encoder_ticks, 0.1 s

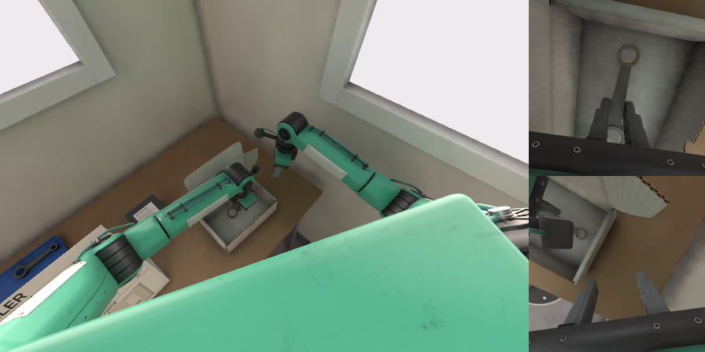R joints 24 29 -33 96 43 -92 -33, 570 -222 967, 8 16 -98, 91 -42 0, 51. L joints 41 3 -76 70 37 -82 1, 519 -66 858, 6 3 -100, -90 -44 -7, 17. Torso joints 876. Base. Camera 123 -24 1654, 52 -18 -84, -32 -95 0
2326,2383,1676,3138,2538,1004,1672,51,2513,2082,1182,2848,2465,1114,2064,17,876,0,0,2048

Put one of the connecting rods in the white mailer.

2326,2384,1676,3138,2538,1003,1672,51,2504,2071,1165,2799,2459,1164,2052,0,876,0,0,2048
